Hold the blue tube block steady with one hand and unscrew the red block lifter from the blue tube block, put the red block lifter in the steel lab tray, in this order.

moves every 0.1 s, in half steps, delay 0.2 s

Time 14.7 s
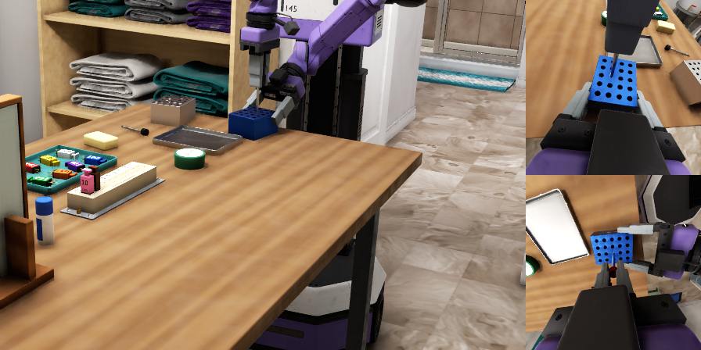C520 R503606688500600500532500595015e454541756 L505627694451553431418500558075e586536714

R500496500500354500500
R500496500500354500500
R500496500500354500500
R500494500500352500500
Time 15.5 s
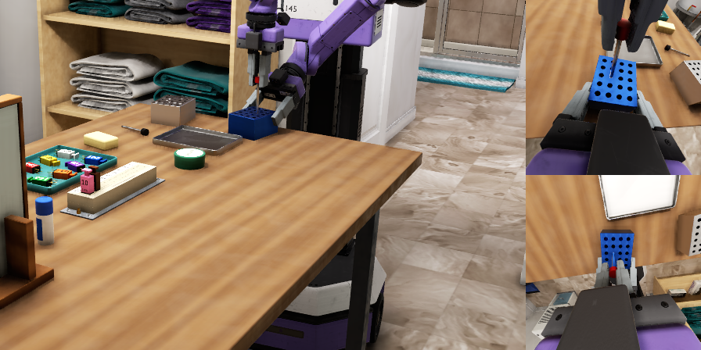C520 R503606688500600500403500523015e455538756 L505627694451553431418500558075e586536714

R502494501500480500500
hold
hold
hold
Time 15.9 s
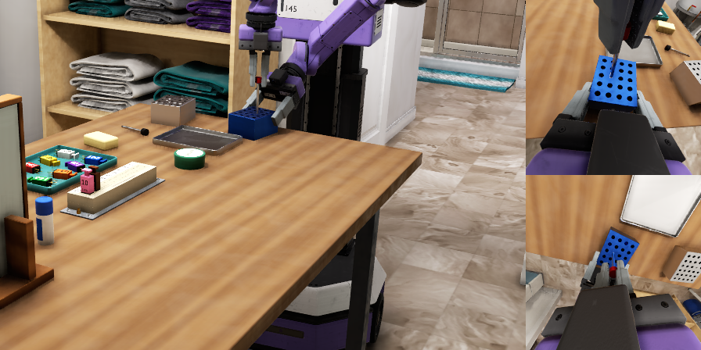C520 R503606688500600500400500499015e456537756 L505627694451553431418500558075e586536714

R501498503498500499513
R501500503498508499500
R499502502500548500500
R500504500500592500500
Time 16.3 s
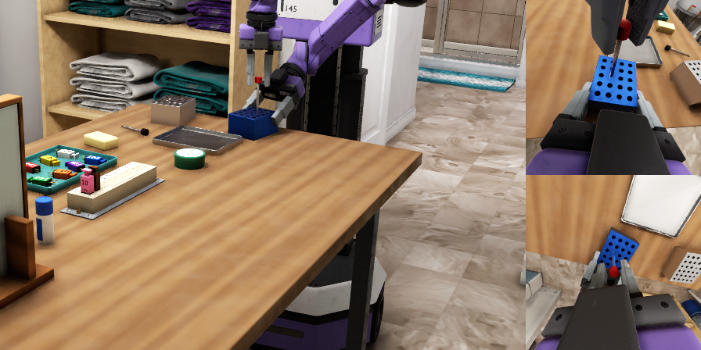C520 R504605688500600500400500499028e455537756 L505627694451553431418500558075e586536714

R500502500500628500500
R500502500500642500500e494514500
R499500502500646500500
R497500501500646500500
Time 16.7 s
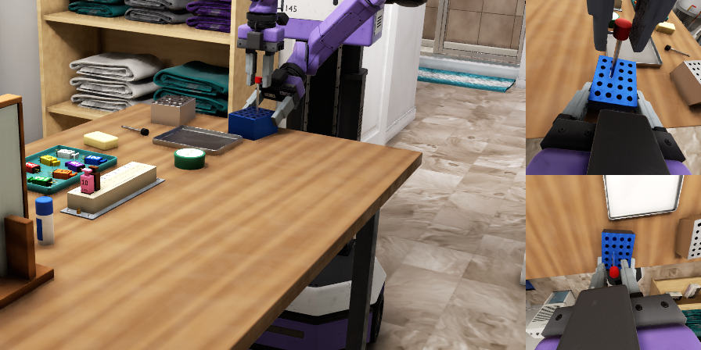C520 R504606688500600500417500555028e455538756 L505627694451553431418500558075e586536714

R500500500500646500500
R500500500498646499500
R500500500498646499500
R501500503498646499500
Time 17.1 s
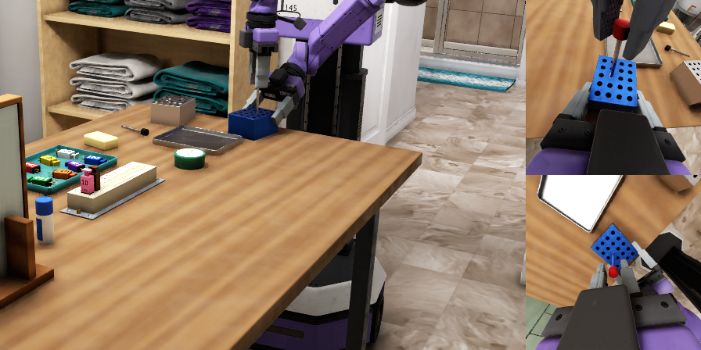C520 R503606688500600500485500599028e455540755 L505627694451553431418500558075e586536714

R499500502500648500500
R500500500500648500500
R500498500500648500500
R502498501498646499500
